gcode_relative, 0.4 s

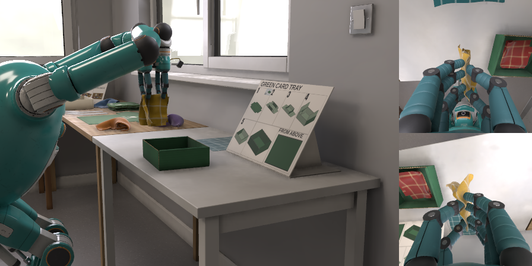R 485 7 211, 8 0 -100, 2 100 0, 0, tips 0 -10 146, 12 4 146, -12 5 147. L 546 6 212, -2 0 -100, -2 -100 0, 0, tips 0 9 146, 12 -10 147, -12 -7 147. Base. Camera 22 -1705 365, 36 92 -17, 93 -37 -1

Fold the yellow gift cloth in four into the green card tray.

M100 (base) 1.1 -67.7 0.0
